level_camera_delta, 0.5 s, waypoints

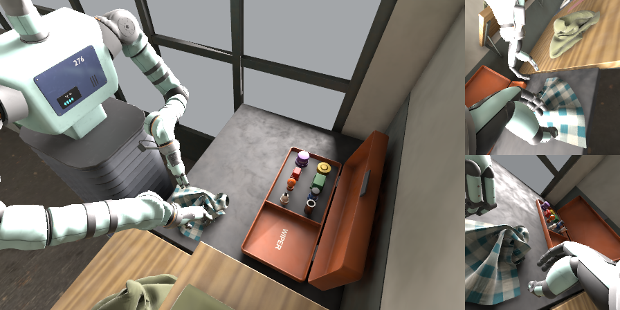R -130 708 319, 0 100 0, 95 0 33, 29, tips 12 18 104, 18 60 105, 3 60 105. L -201 711 477, 1 100 0, -54 0 84, 31, tips 13 -17 104, 18 -61 105, 4 -61 105. Base. Camera 1527, -3 77 64, 100 3 0

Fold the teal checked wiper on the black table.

R508505498500500501501t500500500i500500500m500500500 L508504498500500501500t500500500i500500500m500500500 B486496500
